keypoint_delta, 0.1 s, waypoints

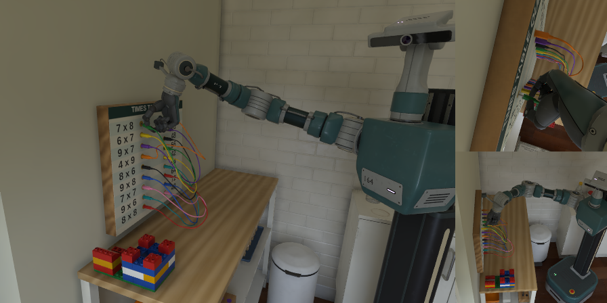R -244 156 806, -64 64 -42, 28 70 65, 0, tips 17 35 107, 19 55 109, 7 45 65, -10 42 58, -22 41 53. Base. Camera 511, 1 26 97, 100 -5 0

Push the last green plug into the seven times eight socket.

R504498502492497510489491504t500504498i501495497m500500500r500500499l500500500 B500500500
